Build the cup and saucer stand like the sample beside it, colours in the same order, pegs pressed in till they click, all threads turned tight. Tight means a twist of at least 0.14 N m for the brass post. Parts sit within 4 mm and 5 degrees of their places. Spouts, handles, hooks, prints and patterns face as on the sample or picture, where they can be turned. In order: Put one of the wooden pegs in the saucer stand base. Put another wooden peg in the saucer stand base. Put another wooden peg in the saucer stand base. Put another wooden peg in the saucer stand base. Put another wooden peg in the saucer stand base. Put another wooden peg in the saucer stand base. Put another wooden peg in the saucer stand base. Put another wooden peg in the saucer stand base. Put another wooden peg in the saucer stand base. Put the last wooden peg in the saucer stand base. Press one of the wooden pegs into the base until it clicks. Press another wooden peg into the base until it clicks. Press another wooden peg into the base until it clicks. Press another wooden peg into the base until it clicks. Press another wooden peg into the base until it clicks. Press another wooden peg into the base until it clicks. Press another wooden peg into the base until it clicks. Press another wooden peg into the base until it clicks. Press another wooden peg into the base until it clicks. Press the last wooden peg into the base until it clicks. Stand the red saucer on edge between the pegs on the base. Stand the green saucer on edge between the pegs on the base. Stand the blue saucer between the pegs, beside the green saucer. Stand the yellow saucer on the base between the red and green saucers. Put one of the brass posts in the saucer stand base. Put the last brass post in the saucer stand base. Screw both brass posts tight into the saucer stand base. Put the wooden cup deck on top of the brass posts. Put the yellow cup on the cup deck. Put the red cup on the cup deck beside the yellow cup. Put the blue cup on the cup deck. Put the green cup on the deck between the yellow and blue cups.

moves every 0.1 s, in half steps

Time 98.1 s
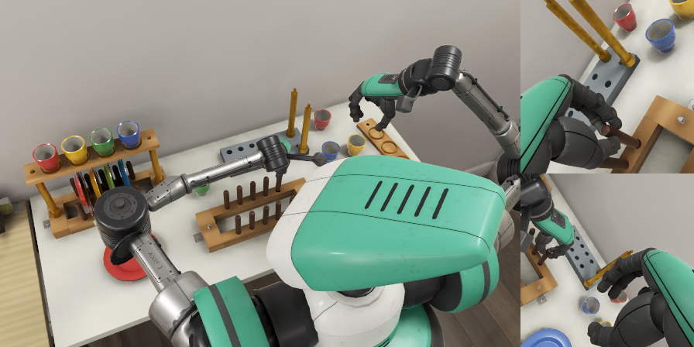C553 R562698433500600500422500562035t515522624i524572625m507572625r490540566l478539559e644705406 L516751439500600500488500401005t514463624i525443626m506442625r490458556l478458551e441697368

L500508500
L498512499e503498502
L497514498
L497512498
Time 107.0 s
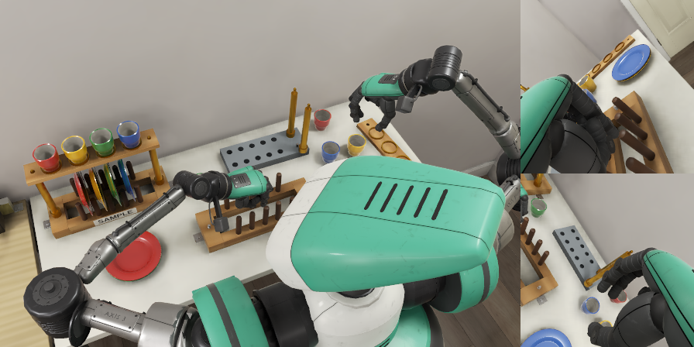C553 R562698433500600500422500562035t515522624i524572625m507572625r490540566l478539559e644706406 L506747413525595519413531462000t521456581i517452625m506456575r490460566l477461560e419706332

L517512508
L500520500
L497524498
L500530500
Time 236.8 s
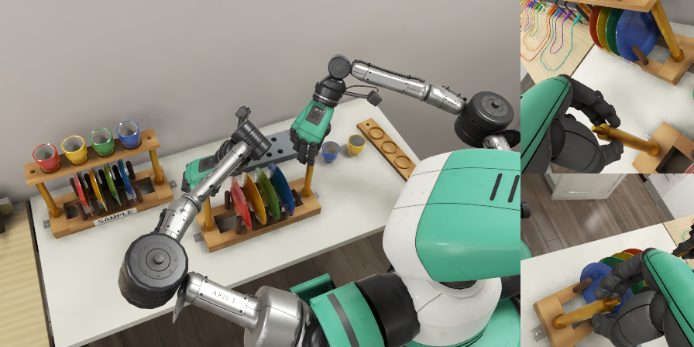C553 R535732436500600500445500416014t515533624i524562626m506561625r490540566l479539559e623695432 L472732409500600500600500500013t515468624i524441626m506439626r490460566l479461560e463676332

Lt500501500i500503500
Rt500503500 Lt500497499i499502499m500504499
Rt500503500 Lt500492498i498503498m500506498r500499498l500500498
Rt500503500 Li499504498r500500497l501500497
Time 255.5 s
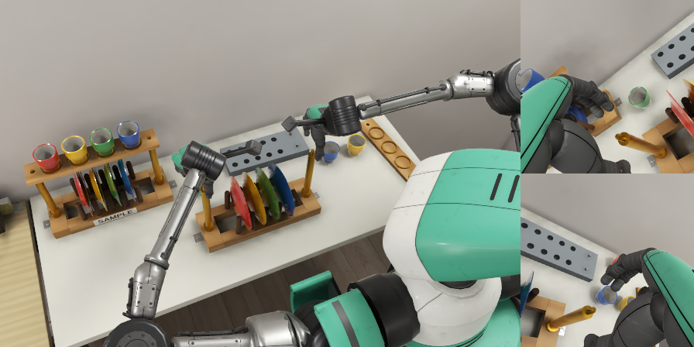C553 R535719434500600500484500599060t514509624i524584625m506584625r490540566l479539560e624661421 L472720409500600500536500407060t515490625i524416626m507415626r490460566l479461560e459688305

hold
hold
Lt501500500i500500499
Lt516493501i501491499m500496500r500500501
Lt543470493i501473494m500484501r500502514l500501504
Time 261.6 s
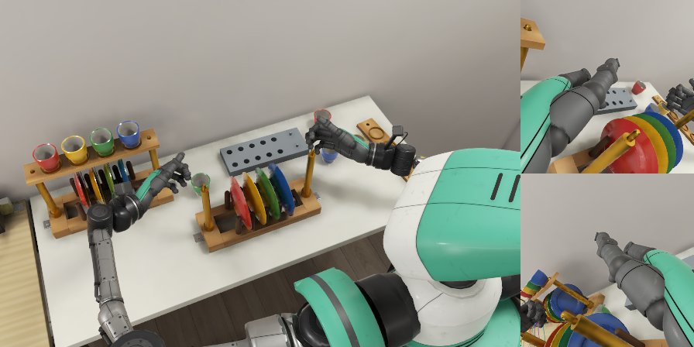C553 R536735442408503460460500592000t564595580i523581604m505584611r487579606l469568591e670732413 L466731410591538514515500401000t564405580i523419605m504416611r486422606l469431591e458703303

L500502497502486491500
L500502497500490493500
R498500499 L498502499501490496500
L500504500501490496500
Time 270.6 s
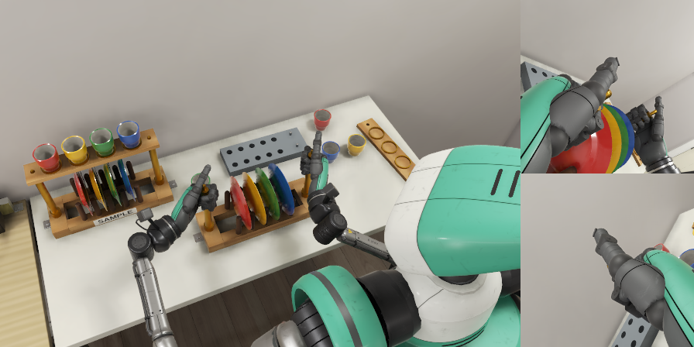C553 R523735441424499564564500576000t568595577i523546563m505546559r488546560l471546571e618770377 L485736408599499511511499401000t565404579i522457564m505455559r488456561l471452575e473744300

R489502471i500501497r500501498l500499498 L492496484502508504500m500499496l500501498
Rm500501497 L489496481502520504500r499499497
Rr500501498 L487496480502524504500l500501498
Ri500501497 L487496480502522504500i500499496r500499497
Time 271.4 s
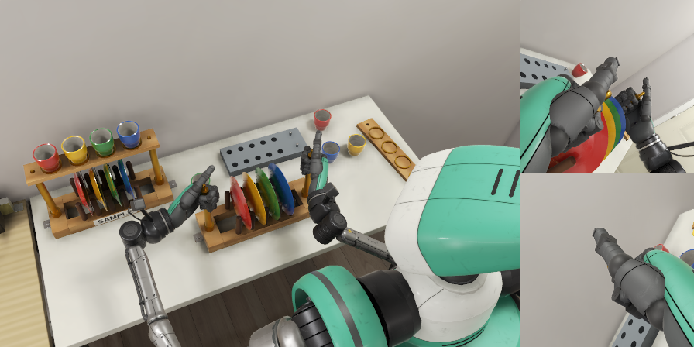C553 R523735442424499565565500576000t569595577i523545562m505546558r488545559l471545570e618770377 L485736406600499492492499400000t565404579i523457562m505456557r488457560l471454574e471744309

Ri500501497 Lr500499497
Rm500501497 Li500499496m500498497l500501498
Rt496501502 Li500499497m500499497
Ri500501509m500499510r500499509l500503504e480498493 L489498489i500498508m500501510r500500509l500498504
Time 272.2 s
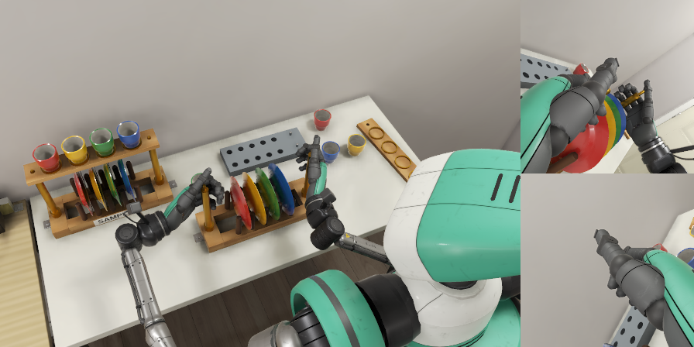C553 R522735438425499566566499575000t567595579i523575604m505578610r487572604l469567591e617770378 L483736403600500493493500400000t564404579i523425604m505425609r487428604l469437589e471743308

Rt497500503i501511503m500513503r499512504l498510503 L500500500i501490503m500486504r499490503l499492503
Rt496500502i500503500m500503500r500504501l499505501 Ll499496501
R498504499i500499500r500501500
R498504499t496501501l499500500e498500506 Lt501500501r500499500
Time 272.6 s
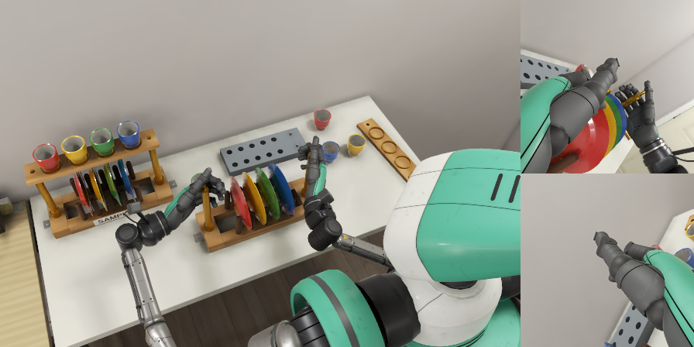C553 R522735438426500568568500574000t565595580i523581605m505584611r487579606l468574592e616770377 L483736404600500493493500400000t564404579i523420605m505417611r486422606l468431591e471743308

Ri500499500r500499500l500497499e500498513 L499500502
R500504500l500495499
R502502501l501495499 L499500502t500500501
R508502503t496502500l501496499 L495500504
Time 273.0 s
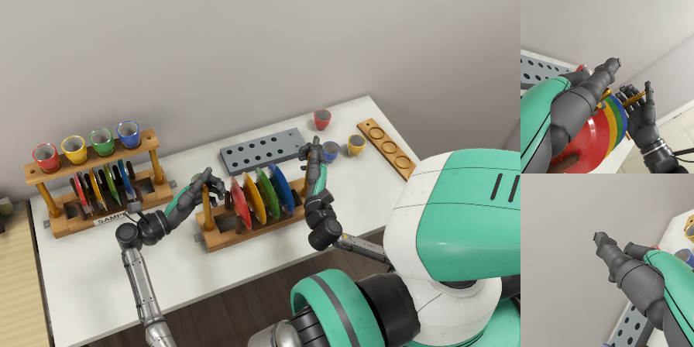C553 R522735438426500568568499574000t565594581i523580605m505584611r487578606l468570591e616770379 L483736404600500493493500400000t565405580i523420605m505416611r487422606l468431591e471743309

R515502507 L488498509t500500499
R527502508 L482498517t499500499
R539502505l500499500 L479500524
R554500499t501500500 L469500534
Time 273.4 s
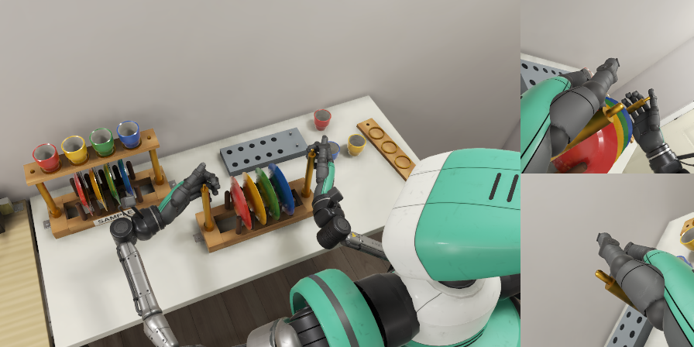C553 R528735439426500568568500574000t562596580i523580605m505584611r487578606l469568591e621770379 L479736408600500493493500400000t564405580i523420605m505416611r487422606l468431591e470743313

R565498492t502499500e561506496 L457498540
R568498487l500501500e565504494 L447498540
R566500483 L441500538
R562500482t501500499e559504472 L442500536
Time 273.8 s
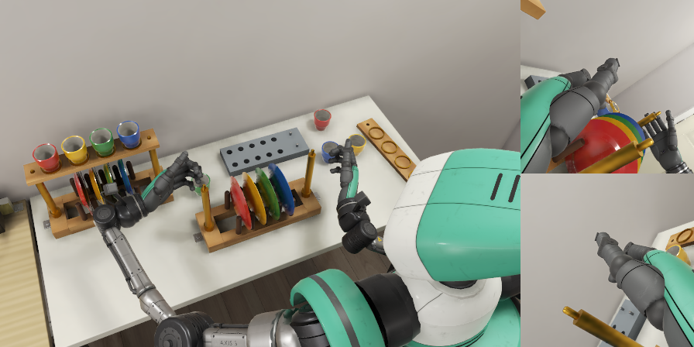C553 R541735437426500568568500574000t564596580i523580605m505584611r487578606l469568591e634772377 L469736415600500493493500400000t564405580i523420605m505416611r487422606l468431591e469740328

R555498484e554502473 L451498531
R535500491 L473498519
R512500497
L497500500
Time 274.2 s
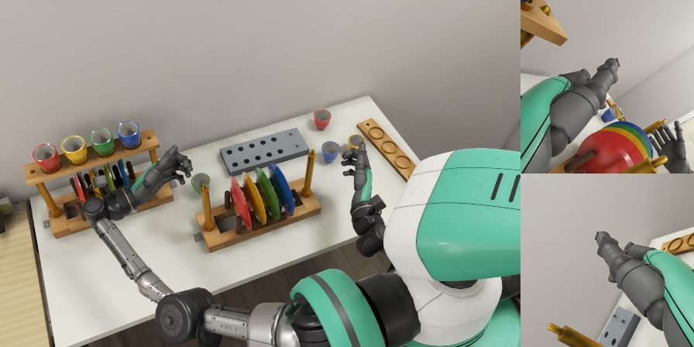C553 R549735435427500568568500573000t564596579i523580605m505584611r487578606l469568591e641772373 L463735420600500493493500400000t564405580i523420605m505416611r487422606l468431591e469735338

L498500499
hold
hold
L500500493500486500500
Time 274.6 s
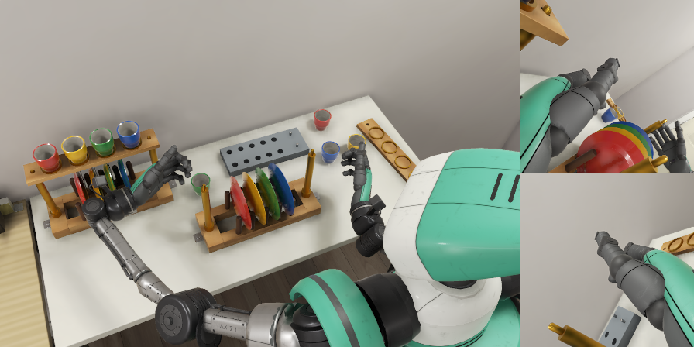C553 R548735435427500568568500573000t564596579i523580605m505584611r487578606l469568591e641772373 L463736420600500493493500400000t564405580i523420605m505416611r487422606l468431591e469735338

L501500486500472500500
L501498478500466500500
L503496480500466500500
L503498482500466500500e505512405
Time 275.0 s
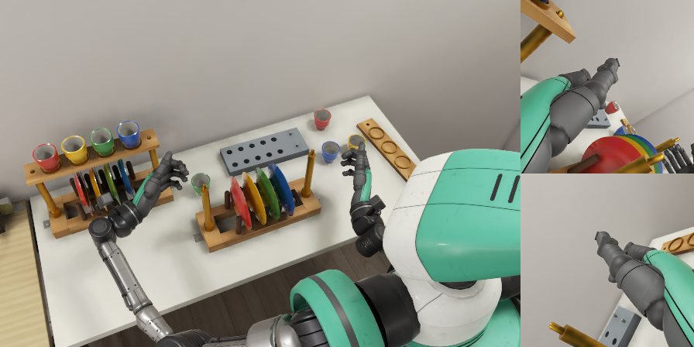C553 R548735434427500568568500573000t564596579i523580605m505584611r487578606l469568591e641772373 L463735417599501515515500401000t564405580i523420605m505416611r487422606l468431591e469741320

L504498485500466497500e507506409
L502498484500466497500
L503498482500466500500
L503498482500464500500
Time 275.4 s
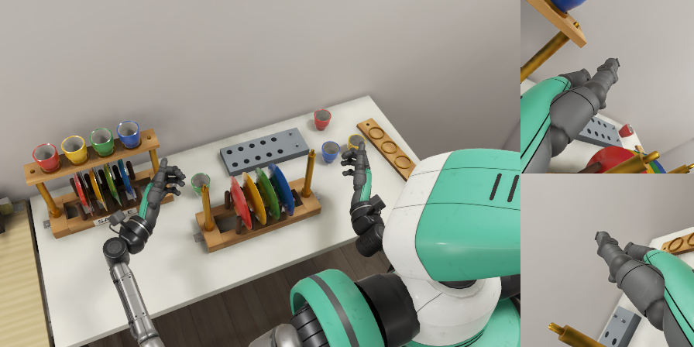C553 R548735435427500568568500573000t564596579i523580605m505584611r487578606l469568591e641772373 L463735415592501539539500408000t564405580i523420605m505416611r487422606l468431591e471742302

L505500484501466498500
L505500484501466498500
L505500484498466499500
L505500484498466499500
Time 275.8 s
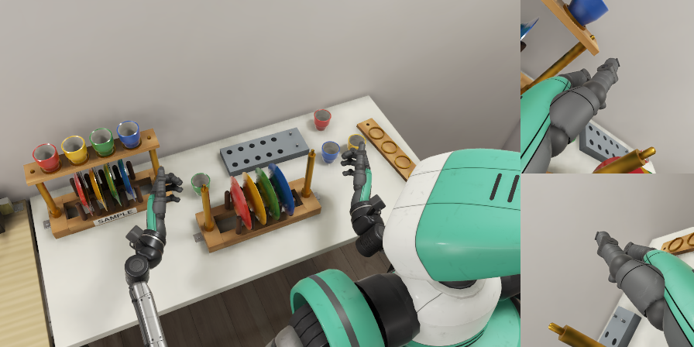C553 R548735435427500568568500573000t564596579i523580605m505584611r487578606l469568591e641772373 L463735412579500561561500421000t564405580i523420605m505416611r487422606l468431591e477743288

L507500485500466500500
L505500486500466500500
L505498486500468500500
L505498491500480500500
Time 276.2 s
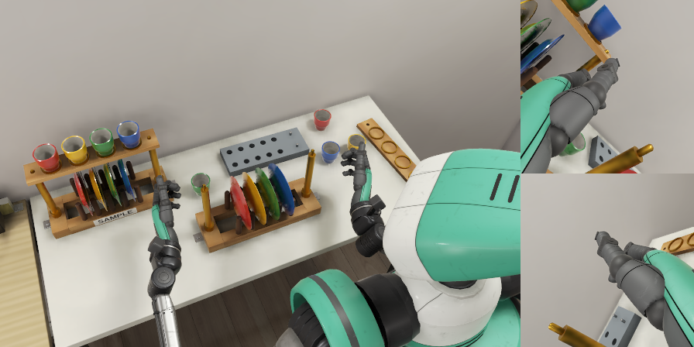C553 R548735435427500568568500573000t564596579i523580605m505584611r487578606l469568591e641772373 L464734409561501580580500439000t564405580i523420605m505416611r487422606l468431591e482741278

hold
hold
L499500502
hold
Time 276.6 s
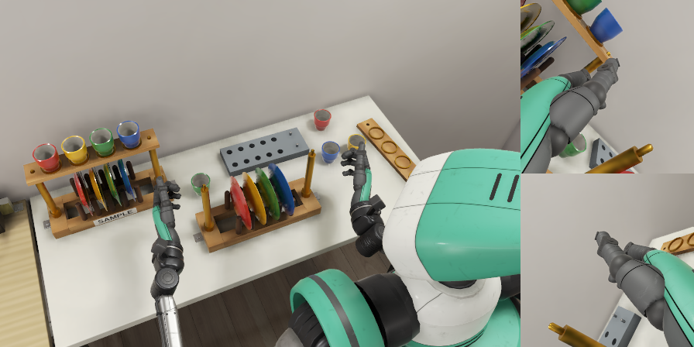C553 R548735435427500568568500573000t564596579i523580605m505584611r487578606l469568591e641772373 L464734410560501580580500440000t564405580i523420605m505416611r487422606l468431591e483740277

hold
L525504510
L551508519
L566506523
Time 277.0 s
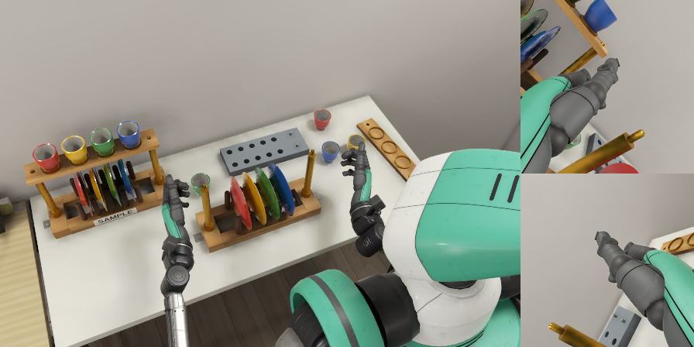C553 R548735435427500568568500573000t564596579i523580605m505584611r487578606l469568591e641772373 L471735412560500580580500440000t564405580i523420605m505416611r487422606l468431591e482740277

L565502520
L556500513
L542500507
L529500505
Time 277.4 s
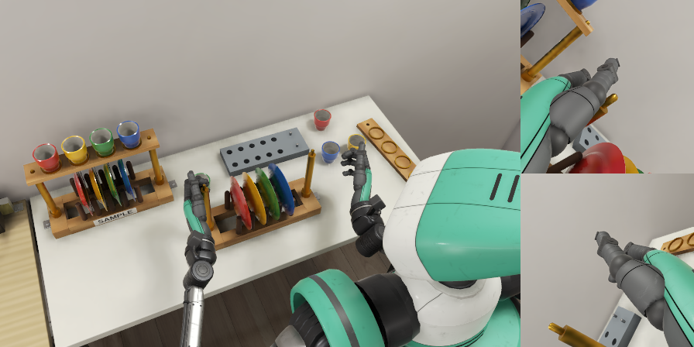C553 R548735435427500568568500573000t564596579i523580605m505584611r487578606l469568591e641772373 L481736415560500580580501440000t564405580i523420605m505416611r487422606l468431591e478735278

L516500505
L508500503
hold
Lt499499500
hold
Lt500499500i500507496m500509496r501508496l501507497
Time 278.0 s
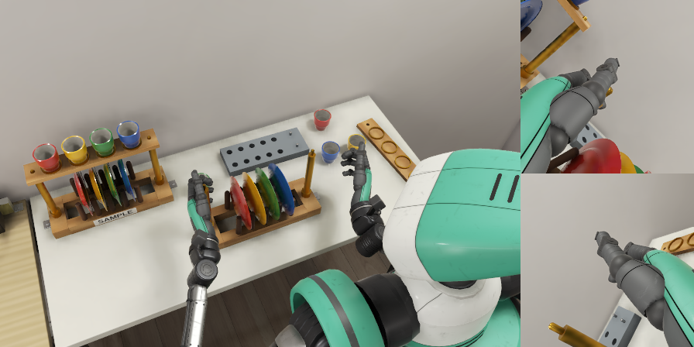C553 R548735435427500568568500573000t564596579i523580605m505584611r487578606l469568591e641772373 L483736415560500580580500440000t564404579i523420605m505416611r487422606l468431591e477734279

L502500501500496500500i499513493m500514492r501513492l502511493
L502500501500494500500t500501500i499513493m500514492r501513492l502510493e493490502
L502500501i500511492m500512491r500512491l500501500e496494502
L502498501500498500500i500509491m500511490r500510490l499497502e497496500
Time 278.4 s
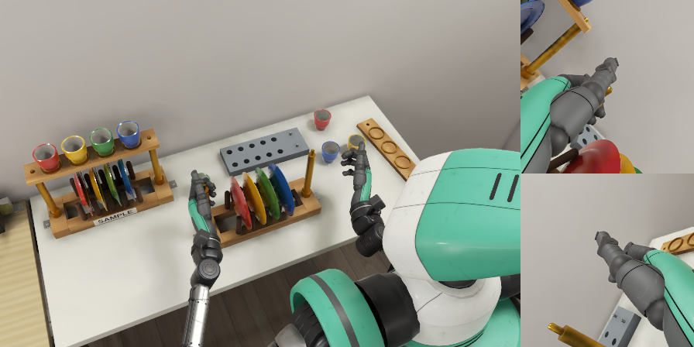C553 R548735435427500568568500573000t564596579i523580605m505584611r487578606l469568591e641772373 L483736416558500581581500442000t563404579i522435596m505433601r488437596l470441585e476733279

Lt501501501i500508490m500509489r500509490e497496500
Li500507490m500507489r500507489
Li500506490m500506489r500506489
L500500500500502500500i500506490m500507488r500506489
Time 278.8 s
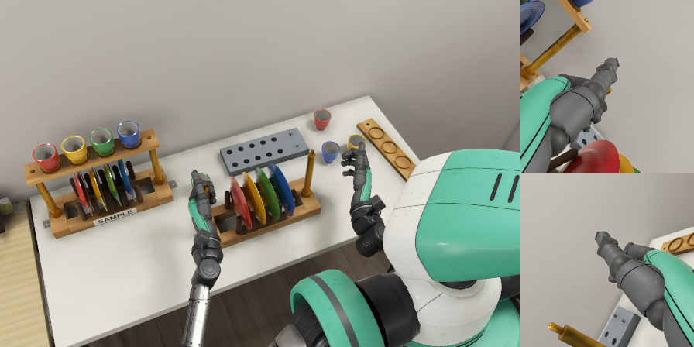C553 R548735435427500568568500573000t564596579i523580605m505584611r487578606l469568591e641772373 L483735416558500582582500442000t564404579i523444584m505443586r488448582l469437587e476733279

Li500499502m500507488r500506488
Lm500503495r500505488
Li500500499m500499500r501500500l501502498
L501500498i500501498m500500499r500500499l501503498
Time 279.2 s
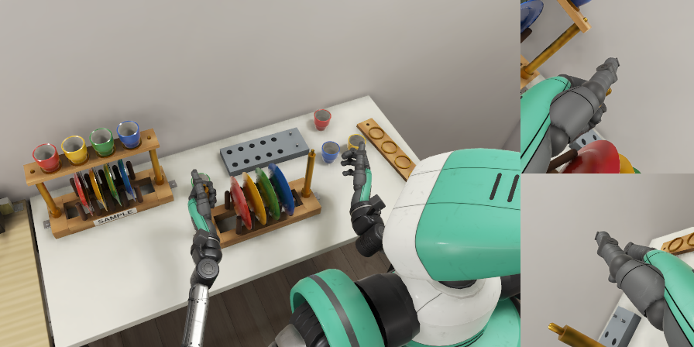C553 R548735435427500568568500573000t564596579i523580605m505584611r487578606l469568591e641772373 L483735416559500581581501441000t564404579i522445584m505450577r488453571l469438587e477734279

L502500497498502499500r500500499l500503498
Li500501497r500500498l500503497
Li500502496m500501497r500500497l500504497
Li500502496m500500497
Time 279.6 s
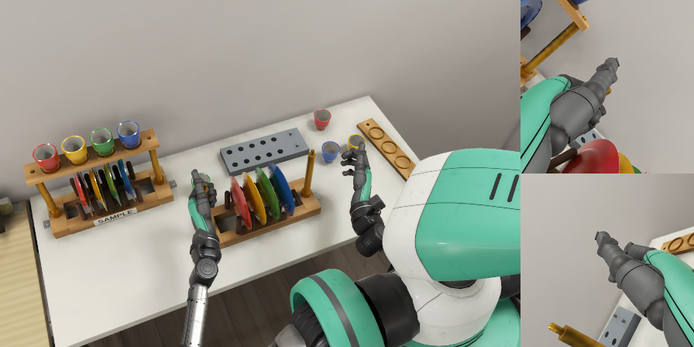C553 R548735435427500568568500573000t564596579i523580605m505584611r487578606l469568591e641772373 L483735416560500580580500440000t564404579i522447581m505450576r488452571l470442584e477734279

L500500497499500502500i500502496m500501496r500500497l500503497
L501500496499504502500i500502496m500501496r500500497
L502500494500516500500i500501496m500500496
L503500490500528500500i500501496m500500496r500500497l501502498
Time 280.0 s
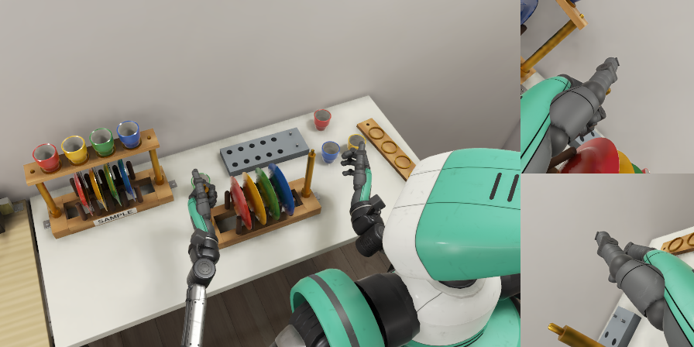C553 R548735435427500568568500573000t564596579i523580605m505584611r487578606l469568591e641772373 L483735415564499577577501436000t564404579i522450576m505451571r488451569l470444582e479737279

L503500487497536500500i500501496m500500496r500500497
L501500486497538500500i500501496m500500496
L501500486499538502500i500501496m500500496r500500497l500502498
L501500486499538502500i500501496m500500496r500500497
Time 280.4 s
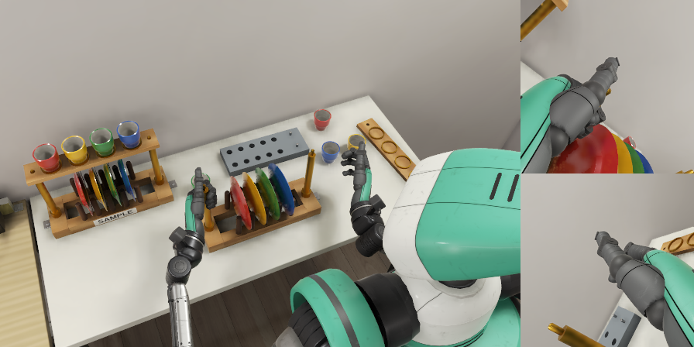C553 R548735435427500568568500573000t564596579i523580605m505584611r487578606l469568591e641772373 L484736413581499558558500419000t565404579i522451573m505452568r488452568l471445581e482745284

L499500484499538502500i500501496
L498498483499538502500m500500496r500500497l500502498
L498498483498538503500i500500496e469486537
L496498482498538503500r500500497e468482538
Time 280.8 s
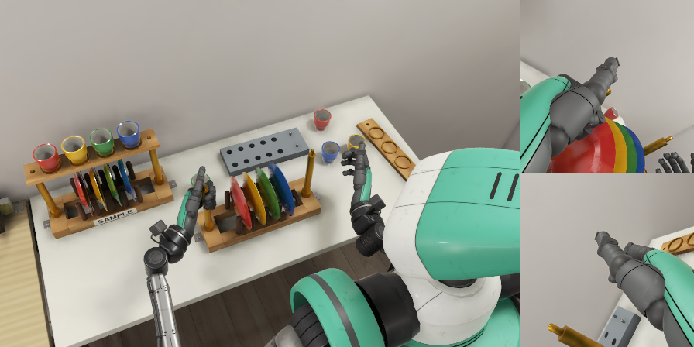C553 R548735435427500568568500573000t564596579i523580605m505584611r487578606l469568591e641772373 L485736410594499534534500406000t565404579i522453571m505452565r488452567l470447580e478745292

L495498484500538503500i500500496m500499496e471484544
L493498482500538503500r500500497l500501498
L492498484499538504500i501500496
L491498483499538504500m500499496r500500497
